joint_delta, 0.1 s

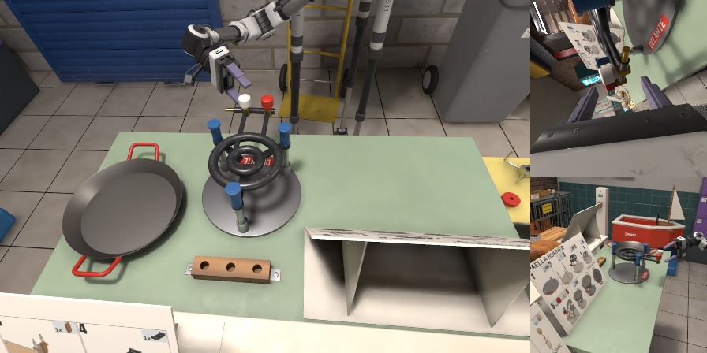R joints 110 52 -71 100 -62 74 29, 635 -310 151, 72 63 -28, -23 -17 -96, 76. Torso joints 638. Base. Camera 1257 -210 616, -61 -7 -79, -3 100 -7

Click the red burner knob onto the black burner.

R489438504495532490453500
